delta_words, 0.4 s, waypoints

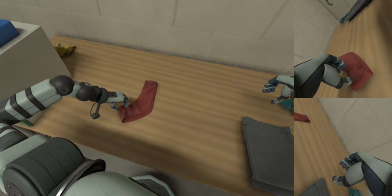R 440 399 294, 0 100 -1, 0 1 100, 36, tips 13 15 104, 18 63 106, 3 63 105, -11 64 102. L -123 568 350, 8 100 4, -91 9 -41, 30, tips 12 -18 104, 18 -61 105, 3 -61 106, -11 -62 102. Base. Head 26 54. Camera 651, 0 82 58, 100 0 0

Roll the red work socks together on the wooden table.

R right 0 open 1t500500500i500500500m500500500r500500500 L left 15 up 1 near 8 tipaway 2 tipright 5 open 1t500500500i500500500m500500500r500500500 B500500500
